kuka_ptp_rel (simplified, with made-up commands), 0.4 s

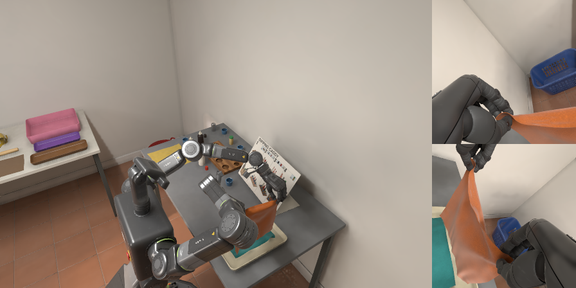R joints 142 27 -109 124 99 -99 130, 375 -136 298, 3 -2 -100, 71 -70 4, 0, tips 16 47 121, 21 57 125, 4 54 124, -13 52 121, -27 54 109. L joints 119 -3 -123 48 -14 45 134, 594 -143 297, 6 -21 -98, -30 93 -22, 0, tips 15 -45 122, 22 -55 125, 4 -55 123, -12 -52 122, -28 -55 109. Torso joints 267. Base. Camera -76 -811 1281, 38 72 -58, 87 -49 -2

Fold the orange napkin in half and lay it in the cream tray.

R: PTP_REL {A1 -1.58, A2 2.39, A3 -2.31, A4 3.30, A5 -3.34, A6 1.39, A7 1.40}
L: PTP_REL {A1 -5.27, A2 -2.32, A3 6.80, A4 -3.52, A5 -10.51, A6 -0.08, A7 4.24}
